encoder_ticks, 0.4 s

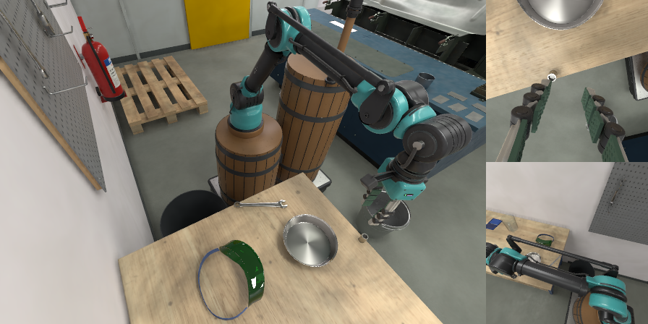R joints -86 35 93 0 90 -64, 262 707 130, 0 -1 -100, -50 -87 0, 44. Camera 713 804 659, -33 -57 -75, -87 49 2
1069,2443,3104,2047,3075,1318,44

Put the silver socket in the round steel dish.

1066,2496,3159,2045,3070,1073,44
